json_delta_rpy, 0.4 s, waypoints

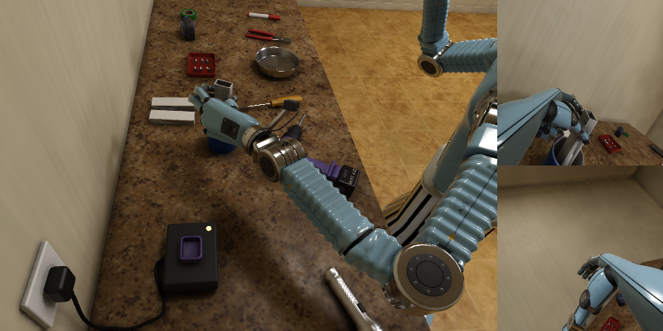R 509 -39 374, 11 98 -18, 95 -5 30, 108, tips 16 23 126, 25 155 127, 7 155 127, -11 156 122, -28 156 103. L 556 361 164, 44 -83 -35, -89 -43 -11, 33, tips 16 -66 127, 25 -116 128, 6 -115 128, -10 -64 57, -22 -63 51. Camera 136 834 655, 37 -54 -75, -77 -64 8

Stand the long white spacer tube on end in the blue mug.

{"right": {"position": {"x": 0.0, "y": -0.1, "z": -0.4}}, "left": {"position": {"x": 0.2, "y": -0.1, "z": -13.5}, "rotation": {"roll": 0.1, "pitch": 0.1, "yaw": 0.0}, "grip": 0.17, "thumb": {"thumb_x": 1.2, "thumb_y": -16.3, "thumb_z": -3.0}, "index": {"index_x": -1.4, "index_y": 14.5, "index_z": -2.9}, "middle": {"middle_x": -0.2, "middle_y": 13.4, "middle_z": -3.9}, "ring": {"ring_x": -0.4, "ring_y": -0.5, "ring_z": -0.1}, "little": {"little_x": 0.7, "little_y": 0.0, "little_z": -0.2}}}
